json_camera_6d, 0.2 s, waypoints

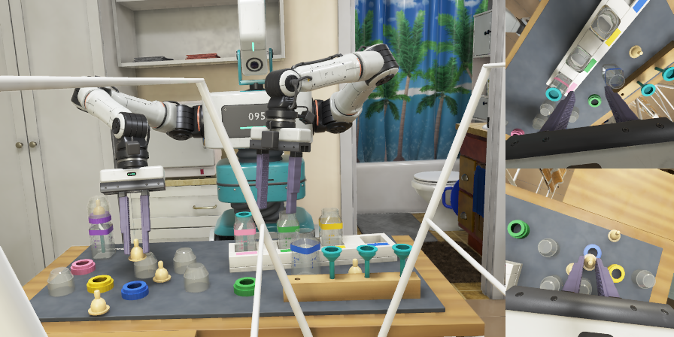R -239 164 980, 9 98 -17, -99 7 -13, 25. L 50 79 1020, -5 100 6, 77 8 -63, 67. Base. Camera 1285, -5 -98 -18
{"right": {"position": [-0.239, 0.164, 0.980], "rotation": [0.113, -0.176, -0.978, -0.989, 0.072, -0.128], "gripper": 0.025}, "left": {"position": [0.050, 0.079, 1.020], "rotation": [0.637, -0.017, 0.771, 0.769, 0.081, -0.634], "gripper": 0.067}, "base": [0.000, 0.000, 0.000]}

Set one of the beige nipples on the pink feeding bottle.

{"right": {"position": [-0.195, 0.138, 1.004], "rotation": [0.080, -0.166, -0.983, -0.993, 0.067, -0.093], "gripper": 0.024}, "left": {"position": [0.088, 0.092, 0.992], "rotation": [0.688, -0.114, 0.717, 0.726, 0.090, -0.682], "gripper": 0.067}, "base": [0.000, 0.000, 0.000]}
